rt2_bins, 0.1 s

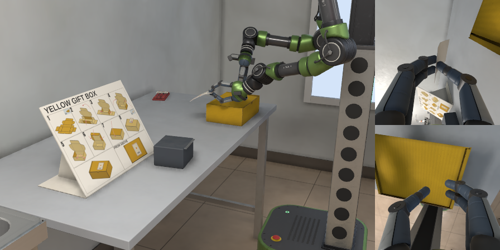R 407 -74 143, 11 14 -98, 19 -97 -12, 29, tips 0 -24 146, 12 23 147, -12 23 147. L 461 171 154, 99 8 -11, -11 0 -99, 0, tips 0 5 144, 12 -8 146, -12 -8 146. Base. Camera -177 1975 632, 37 -88 -31, -92 -39 0

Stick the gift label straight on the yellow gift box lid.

0 131 125 128 133 131 120 195 128 128 128 128 128 128 128 128 128 120 110 129 128 127 126 255 128 128 128 128 128 128 128 128 128 128 128 128
